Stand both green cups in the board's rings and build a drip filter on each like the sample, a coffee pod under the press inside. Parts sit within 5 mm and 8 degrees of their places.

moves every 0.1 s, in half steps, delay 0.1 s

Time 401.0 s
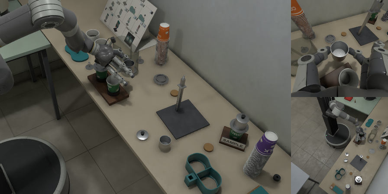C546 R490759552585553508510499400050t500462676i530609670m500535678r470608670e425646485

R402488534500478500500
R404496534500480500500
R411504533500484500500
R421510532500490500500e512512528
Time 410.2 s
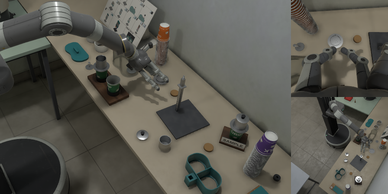C546 R525774559558577527542499409010t500480676i530624657m500513678r470625657e431656489

Rt500505500m500494500
Rt500505500
R508502507t500494500m500512500
R522506518500502500500t500484500m500522500
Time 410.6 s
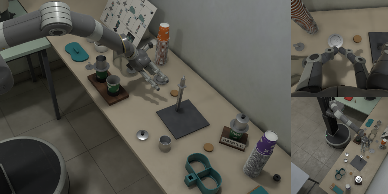C546 R525774560558577527542499409000t500485676i530624657m500507679r470625657e431656489

R535518528500504500500t500476500m500529500
R546532536499506498500t500473500m500529500
R545544538499508498500t500479500
R536548535500506500500m500511499
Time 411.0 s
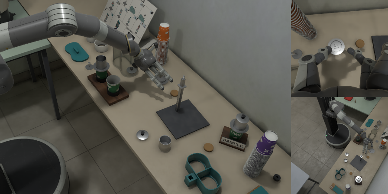C546 R533779566559577525539499408057t500460676i530624657m500540679r470625657e434663497

R524542525500504500500
R516534516e509542516
R509522511m500501500e506528510
R503510505e502512503
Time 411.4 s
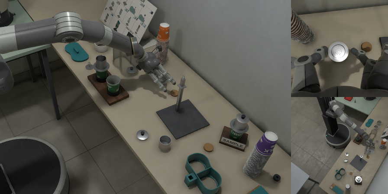C546 R538788571559577523537499407072t500451676i530624657m500546678r470625657e437675503

hold
hold
hold
R501522502
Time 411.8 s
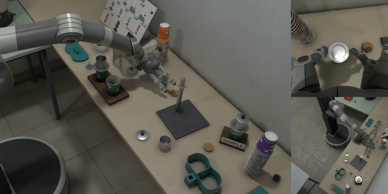C546 R538789571560577523537499407072t500451676i530624657m500547678r470625657e437676504

R501542502
R499544503501500497500
R502528499
R499514498
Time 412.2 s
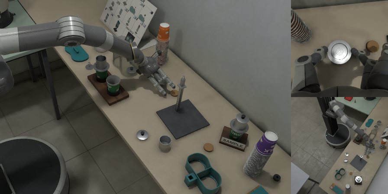C546 R538796572560576523537499407072t500451676i530624657m500547678r470625657e438681506

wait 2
Rm500496500
Rm500495500
R500502500m500495500
Rm500495500
Rm500495500
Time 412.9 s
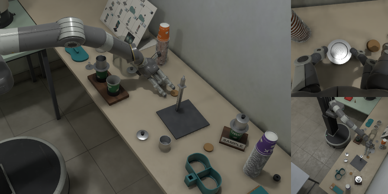C546 R539797572561576523537499407069t500451676i530624657m500543678r470625657e438682506

Rm500495500
Rm500495500
Rm500495500
Rm500499500
Rt500504499i500498502m500495499r500498502
R498500501i500494505m500493499r500493506
R495482496i500493506
R489460488t500503500i500492506r500493506
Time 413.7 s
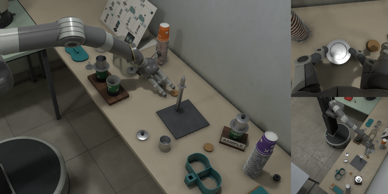C546 R538797572561576523537499407063t500453676i530621660m500538678r470621660e438682506

R478436474t500505500i500492506m500495499r500493505e490436467
R465426460499498503500t500505500i500492506m500496499e483420450
R454428453499494503500t500503501i500510492m500498501r500509492
R466458469t500505500m500497501
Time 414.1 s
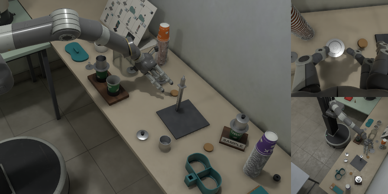C546 R533783565560576524538499408052t500457676i530612667m500532677r470613666e436669499

Rt500505500m500497501
Rt500505500m500496500
Rt500505500i500501499m500495500r500501499
Rt500505500m500495500
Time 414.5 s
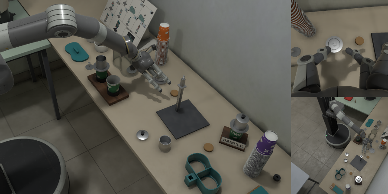C546 R530780563560576525539499408045t500461676i530624657m500529678r470624657e434662494

Rt500505500m500496500
Rt500505500m500496500
Rt500505500m500496500
Rt500505500m500496500
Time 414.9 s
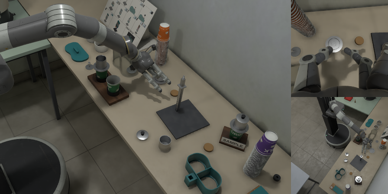C546 R530780563559577525539499408033t500468676i530625657m500523678r470625657e434662495

Rt500505500m500496500
Rt500505500m500496500
Rt500505500m500496500
Rt500505500m500496500
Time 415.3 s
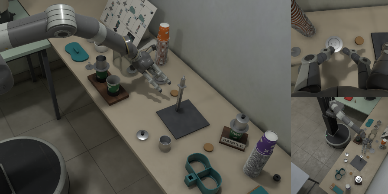C546 R530780563559577525539499408022t500473676i530625657m500519678r470625657e434662495

Rt500505500m500496500
Rt500505500m500496500
Rt500505500m500495500
Rt500505500m500495500
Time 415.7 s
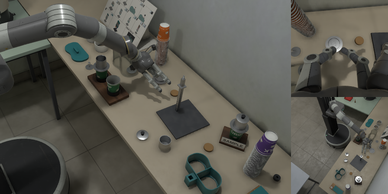C546 R530780563559577525539499408012t500479676i530625657m500514678r470625657e434662495

Rt500505500m500495500
Rt500505500m500495500
Rt500501500m500503500
R509504511500498500500t500491500m500515500
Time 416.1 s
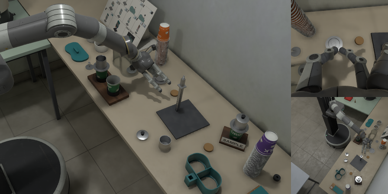C546 R530780563559577525539499408001t500484676i530625657m500508678r470625657e434662495

R523510524500494500500t500482500m500523500
R531524533500492500500t500475500m500527500
R531534533500492500500t500474500m500526500
R522536531500494500500
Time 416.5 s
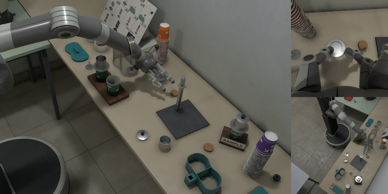C546 R534784568558577527544499410045t500466676i530625657m500534678r470625657e435667499

R517528525
R509516516
hold
hold
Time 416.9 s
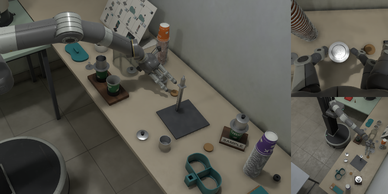C546 R537789572557577528545499411071t500452676i530625657m500546678r470625657e437675503

hold
hold
hold
R501520502500498500500
R501540502
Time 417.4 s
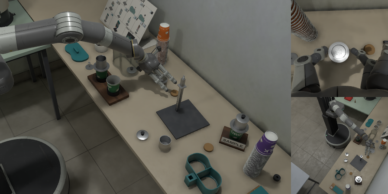C546 R537789572558577528545499411072t500451676i530625657m500547678r470625657e437675503

R501544502
R501532502502500499500
R502516499
hold
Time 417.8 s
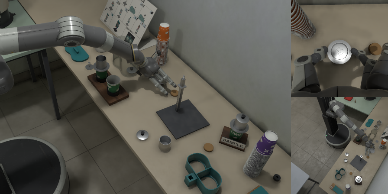C546 R538797573557577529546499411072t500451676i530625657m500547678r470625657e438681505

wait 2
Rm500495500
hold
Rm500495500
R498500501m500495500
Rm500495500
